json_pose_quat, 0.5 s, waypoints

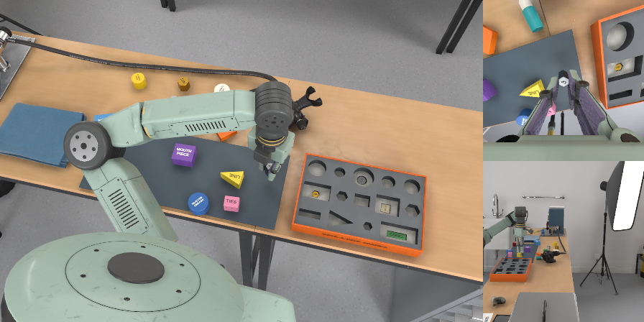R 553 -87 77, 0 0 -100, -29 -96 0, 16. Camera 88 -147 1000, 45 12 -89, 22 -98 -2
{"arm": {"position": [0.553, -0.087, 0.077], "rotation": [0.000, -0.989, 0.149, 0.000], "gripper": 0.016}}

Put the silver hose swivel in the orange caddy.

{"arm": {"position": [0.532, -0.145, 0.110], "rotation": [-0.001, -0.983, 0.183, 0.000], "gripper": 0.010}}
